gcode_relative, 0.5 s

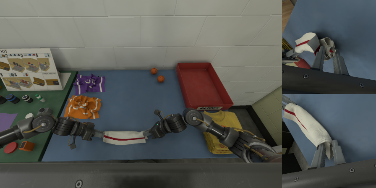R 329 -25 830, -2 71 -71, 69 -50 -52, 18. L 322 219 830, 2 -70 -71, 66 54 -52, 20. Base. Head 0 54. Camera 123 0 1510, 58 0 -81, 0 -100 0

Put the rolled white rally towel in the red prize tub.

T1 G91 G1 X0.3 Y-23.3 Z15.1 A-0.3 B-8.9 C9.2 S17.7
T2 G91 G1 X-1.1 Y22.9 Z14.9 A0.8 B-9.1 C-9.2 S20.2
